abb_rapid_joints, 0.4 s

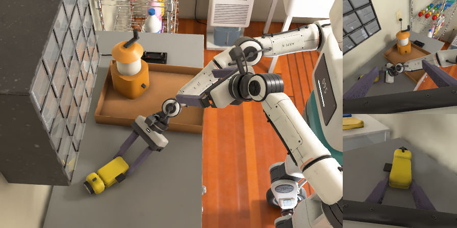R joints 87 -11 -147 35 18 9 -66, 741 95 27, 61 54 -58, 68 -73 4, 60. L joints 136 43 -106 111 -75 47 -152, 504 35 382, 54 -54 -64, -71 -71 1, 128. Torso joints 386. Camera 542 760 1215, 3 -60 -80, -100 -6 0
T_ROB_R: MoveAbsJ [87.4,-10.5,-147.2,35.0,18.2,8.9,-65.6], vmax, fine, tool0;
T_ROB_R: g_MoveTo 59.7;
T_ROB_L: MoveAbsJ [135.5,43.0,-106.1,111.3,-74.6,47.3,-152.5], vmax, fine, tool0;
T_ROB_L: g_MoveTo 127.5;
Set_torso [386.1];

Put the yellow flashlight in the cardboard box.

T_ROB_R: MoveAbsJ [101.1,1.1,-142.3,61.7,17.7,-2.7,-66.6], vmax, fine, tool0;
T_ROB_R: g_MoveTo 49.9;
T_ROB_L: MoveAbsJ [135.6,43.0,-106.1,111.3,-74.6,47.3,-152.5], vmax, fine, tool0;
